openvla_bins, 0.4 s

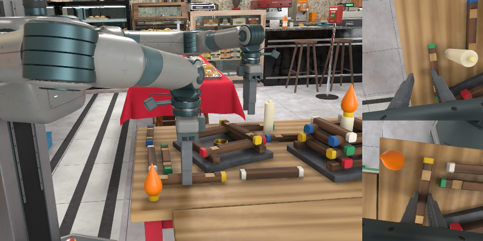R 13 140 876, 1 95 30, -6 -30 95, 21. L 243 -41 1263, 2 95 30, 11 29 -95, 46. Base. Camera 1213, -2 -95 -30

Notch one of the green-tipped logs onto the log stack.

130 109 123 127 132 128 0 125 125 114 128 128 128 92 128 128 128
